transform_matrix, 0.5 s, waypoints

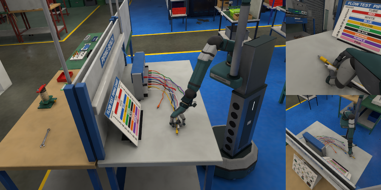R -62 675 3, -44 20 -88, 43 90 0, 9, tips 18 30 106, 18 64 108, 6 43 74. Base. Camera -842 1355 964, 72 -41 -55, -54 -84 -9
matrix: -0.790 0.429 -0.438 -0.062 0.376 0.904 0.205 0.675 0.483 -0.003 -0.875 0.003; gripper: 0.009; thumb: 0.018 0.030 0.106; index: 0.018 0.064 0.108; middle: 0.006 0.043 0.074
base: 0.000 0.000 0.000

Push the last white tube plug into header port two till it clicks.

matrix: -0.790 0.429 -0.438 -0.061 0.376 0.903 0.205 0.675 0.484 -0.003 -0.875 -0.001; gripper: 0.008; thumb: 0.018 0.030 0.107; index: 0.018 0.063 0.108; middle: 0.006 0.043 0.075
